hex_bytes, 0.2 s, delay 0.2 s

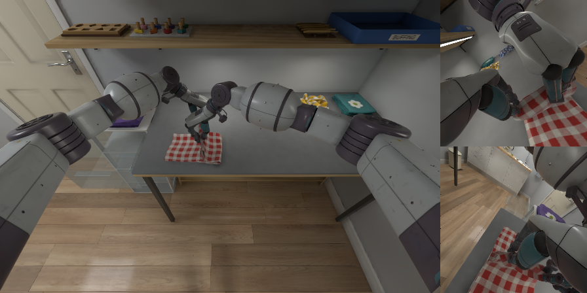R -95 570 546, 1 100 -1, -100 1 8, 0, tips 21 44 154, 30 60 154, 4 58 153. L -83 568 666, 11 99 -2, -99 11 -2, 0, tips 23 -49 154, 31 -67 156, 5 -62 153. Base. Head 0 49. Camera 1494, 0 75 66, 100 0 0

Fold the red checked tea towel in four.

80C90185081B804808FFF8008008008008008008008008007EC91C8368247F1800FFF800800800800800800800800800800800800800800
